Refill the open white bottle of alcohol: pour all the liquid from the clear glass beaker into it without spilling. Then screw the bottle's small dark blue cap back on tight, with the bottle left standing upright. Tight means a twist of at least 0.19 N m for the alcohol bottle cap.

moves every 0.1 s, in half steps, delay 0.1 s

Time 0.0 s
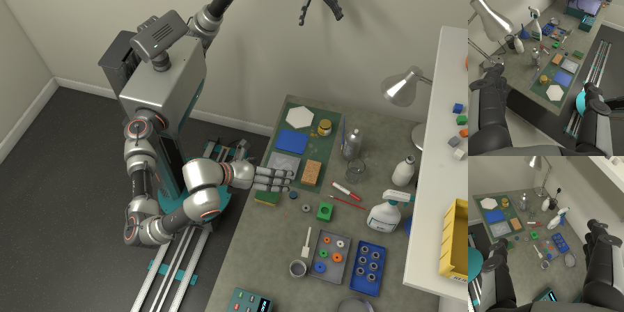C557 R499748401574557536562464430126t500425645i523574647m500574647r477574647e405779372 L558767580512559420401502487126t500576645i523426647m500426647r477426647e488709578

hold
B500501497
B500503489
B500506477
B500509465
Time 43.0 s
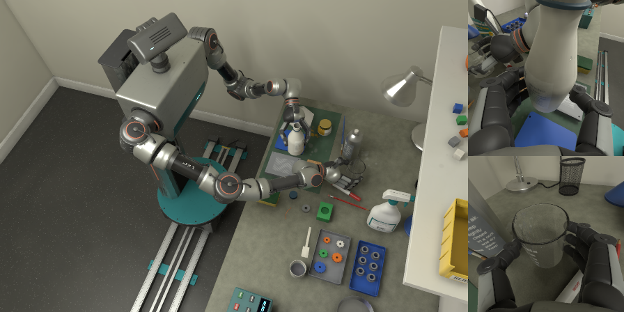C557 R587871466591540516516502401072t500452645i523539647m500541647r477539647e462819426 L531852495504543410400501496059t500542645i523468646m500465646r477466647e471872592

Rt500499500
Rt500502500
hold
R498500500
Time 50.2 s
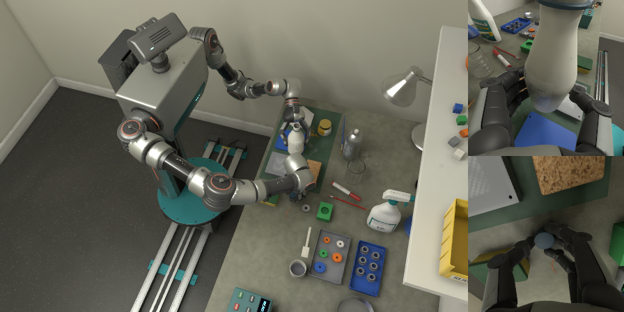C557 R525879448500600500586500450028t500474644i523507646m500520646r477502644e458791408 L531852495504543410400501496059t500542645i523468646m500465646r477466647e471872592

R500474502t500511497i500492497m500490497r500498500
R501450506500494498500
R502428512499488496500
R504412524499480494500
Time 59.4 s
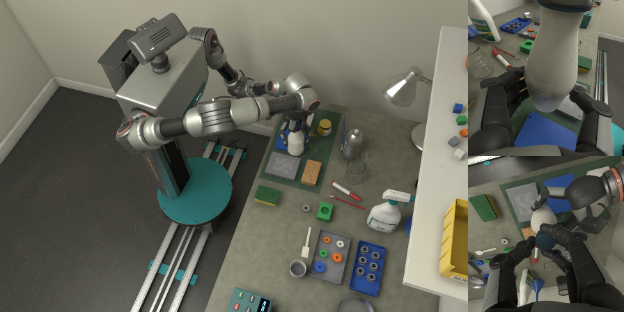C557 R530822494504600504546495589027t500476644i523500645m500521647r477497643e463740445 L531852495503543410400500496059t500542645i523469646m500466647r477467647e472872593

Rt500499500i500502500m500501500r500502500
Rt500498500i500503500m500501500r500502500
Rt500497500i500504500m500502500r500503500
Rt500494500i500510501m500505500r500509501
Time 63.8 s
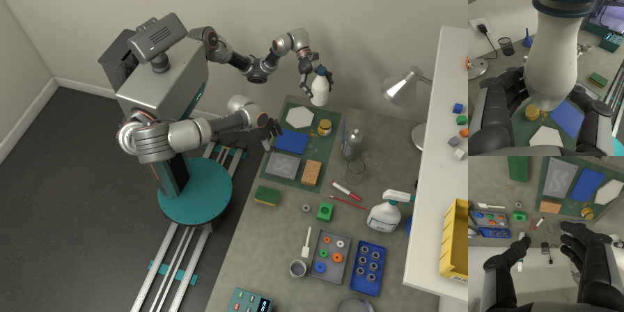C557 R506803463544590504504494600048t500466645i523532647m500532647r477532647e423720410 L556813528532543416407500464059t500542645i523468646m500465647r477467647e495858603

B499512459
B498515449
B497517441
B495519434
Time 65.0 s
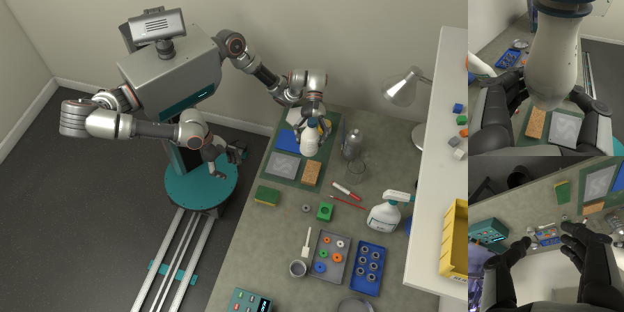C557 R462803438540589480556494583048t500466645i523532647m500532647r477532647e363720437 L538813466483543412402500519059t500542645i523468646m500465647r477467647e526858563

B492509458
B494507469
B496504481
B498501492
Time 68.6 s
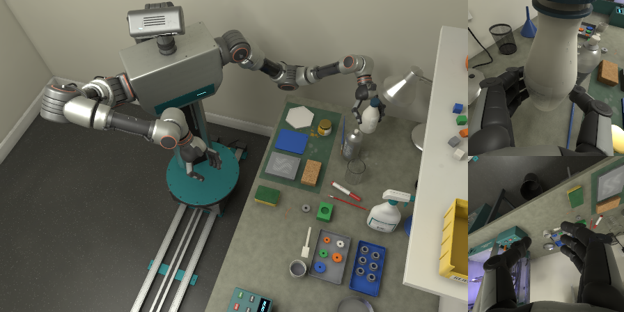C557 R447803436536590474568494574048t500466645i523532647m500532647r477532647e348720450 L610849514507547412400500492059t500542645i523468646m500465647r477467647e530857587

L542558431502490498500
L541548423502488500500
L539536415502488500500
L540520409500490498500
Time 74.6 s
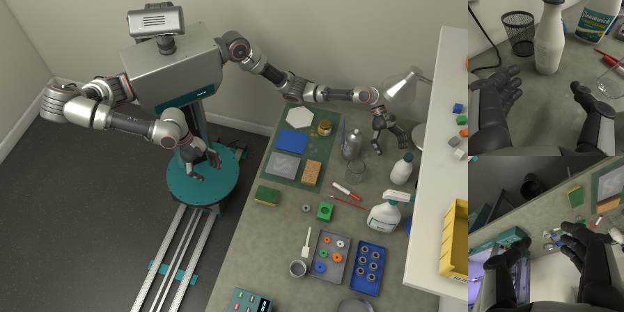C557 R447803436536590474567494574048t500466645i523532647m500532647r477532647e348720450 L629865490524549416404501473082t500551645i523451647m500451647r477451646e536854568

hold
hold
hold
hold
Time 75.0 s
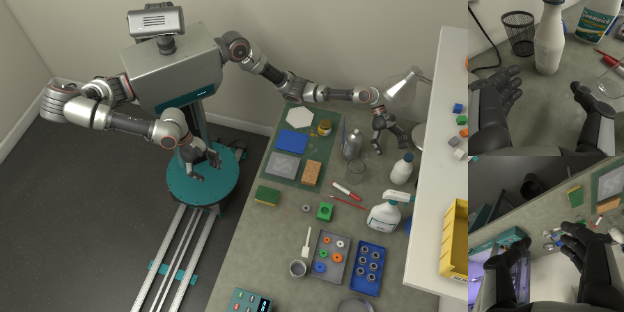C557 R446803436536590474567494574048t500466645i523532647m500532647r477532647e348720450 L629865490524549416404501473082t500551645i523451647m500451647r477451646e536854568

done
